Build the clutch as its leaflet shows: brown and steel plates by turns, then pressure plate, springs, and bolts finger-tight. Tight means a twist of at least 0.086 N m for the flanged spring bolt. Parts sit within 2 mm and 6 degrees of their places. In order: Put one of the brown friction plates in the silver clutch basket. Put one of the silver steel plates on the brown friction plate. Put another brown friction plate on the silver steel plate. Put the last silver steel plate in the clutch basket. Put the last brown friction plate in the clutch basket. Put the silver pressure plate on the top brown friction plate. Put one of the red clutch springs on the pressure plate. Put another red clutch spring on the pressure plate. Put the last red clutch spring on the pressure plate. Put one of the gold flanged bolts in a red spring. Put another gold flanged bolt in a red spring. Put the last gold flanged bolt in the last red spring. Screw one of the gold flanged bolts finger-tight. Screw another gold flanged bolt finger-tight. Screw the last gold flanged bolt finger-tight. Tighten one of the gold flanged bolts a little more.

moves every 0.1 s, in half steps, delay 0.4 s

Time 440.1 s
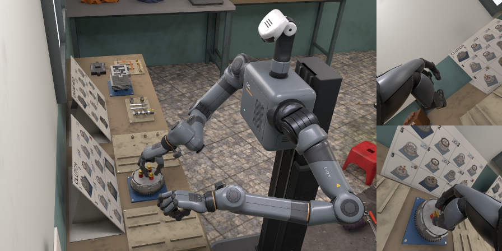C534 R472762564495600501401495509023t516527623i525566625m506567624r487540567e522742646 L490737485435576496576565504013t517474608i526433610m506456575r487460567e627723480

R499482506500444500500
R498486518498436500500
R497494528498436500500e500472588
R497498534498436502500e501464591
R494500538498436500500
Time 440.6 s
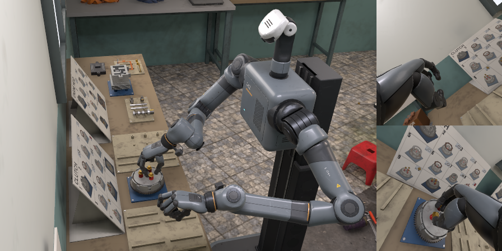C534 R472760564495600500400495495023t516527623i525566625m506566624r487540567e521741648 L490737485435576496575565504013t517474608i526433610m506456575r487460567e627723480

R495502536500436500500
R495504530500436500500
R496506518498436500500
R497506508498442500500
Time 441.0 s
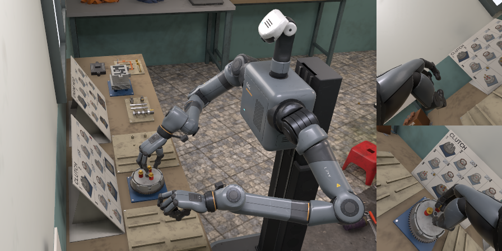C534 R471759570495600498414495449023t516527623i525566625m506566624r487540567e521735666 L490737485435576496575565504013t517474608i526433610m506456575r487460567e627723480

R498502502498464500500
R498498500
hold
hold
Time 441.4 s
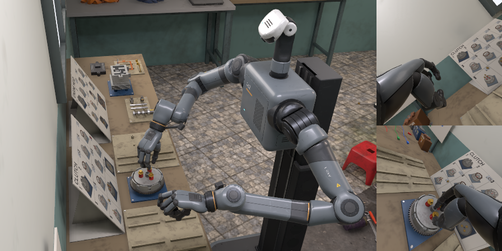C534 R470761576497600496448495415023t516527623i525566625m506566624r487540567e520725680 L490736485435576496575565504013t517474608i526433610m506456575r487460567e627723480

R500506502500510500500t500501500
R498514500500522500500t501502500i500497499m500499500
R500514498500528500500t500501500i500499499
R500510498500526500500t501503500i500497500m500498500
